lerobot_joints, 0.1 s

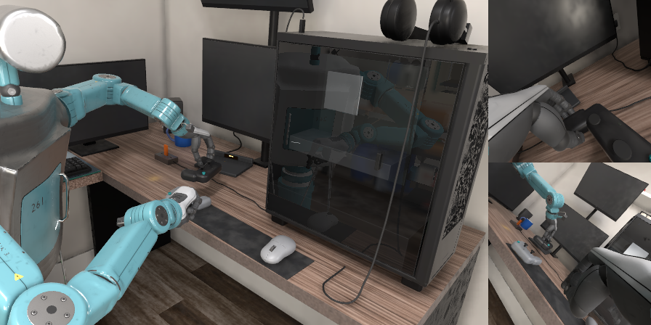R joints 74 37 -77 118 -142 25 -153, 492 55 105, 24 54 -81, 33 74 59, 0, tips 21 44 81, 17 47 124, 6 44 74. L joints 110 86 -102 128 42 -81 107, 503 440 106, 23 -5 -97, -57 -82 -9, 33, tips 15 -21 124, 21 -69 125, 4 -69 125. Torso joints 168. Camera 575 -824 602, 4 93 -37, 100 -3 4
{"right_j1.pos": 73.6, "right_j2.pos": 36.7, "right_j3.pos": -76.7, "right_j4.pos": 118.2, "right_j5.pos": -141.6, "right_j6.pos": 25.4, "right_j7.pos": -152.5, "right_grip.pos": 0, "right_thumb_x.pos": 20.9, "right_thumb_y.pos": 43.8, "right_thumb_z.pos": 80.5, "right_index_x.pos": 17.4, "right_index_y.pos": 46.7, "right_index_z.pos": 124.1, "right_middle_x.pos": 6.2, "right_middle_y.pos": 43.6, "right_middle_z.pos": 74.4, "left_j1.pos": 110.2, "left_j2.pos": 86.0, "left_j3.pos": -102.1, "left_j4.pos": 128.4, "left_j5.pos": 41.6, "left_j6.pos": -81.0, "left_j7.pos": 107.3, "left_grip.pos": 35, "left_thumb_x.pos": 15.0, "left_thumb_y.pos": -20.6, "left_thumb_z.pos": 124.4, "left_index_x.pos": 20.8, "left_index_y.pos": -68.8, "left_index_z.pos": 125.3, "left_middle_x.pos": 4.4, "left_middle_y.pos": -69.2, "left_middle_z.pos": 124.7, "t1.pos": 168.2}

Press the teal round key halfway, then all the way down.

{"right_j1.pos": 73.5, "right_j2.pos": 36.7, "right_j3.pos": -76.7, "right_j4.pos": 118.2, "right_j5.pos": -141.6, "right_j6.pos": 25.4, "right_j7.pos": -152.5, "right_grip.pos": 0, "right_thumb_x.pos": 20.8, "right_thumb_y.pos": 43.8, "right_thumb_z.pos": 80.5, "right_index_x.pos": 17.2, "right_index_y.pos": 47.1, "right_index_z.pos": 124.5, "right_middle_x.pos": 6.3, "right_middle_y.pos": 43.1, "right_middle_z.pos": 74.8, "left_j1.pos": 109.0, "left_j2.pos": 86.2, "left_j3.pos": -100.9, "left_j4.pos": 124.9, "left_j5.pos": 42.5, "left_j6.pos": -89.2, "left_j7.pos": 117.1, "left_grip.pos": 19, "left_thumb_x.pos": 18.2, "left_thumb_y.pos": -53.5, "left_thumb_z.pos": 113.4, "left_index_x.pos": 20.7, "left_index_y.pos": -48.1, "left_index_z.pos": 118.9, "left_middle_x.pos": 4.8, "left_middle_y.pos": -58.4, "left_middle_z.pos": 121.0, "t1.pos": 168.3}
